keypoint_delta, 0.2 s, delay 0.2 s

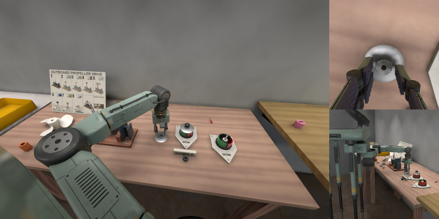R -20 517 454, 0 100 0, 99 0 13, 36. Base. Camera 560, 0 61 79, 100 0 0

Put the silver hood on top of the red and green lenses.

R499516500489501499513501502 B500500500
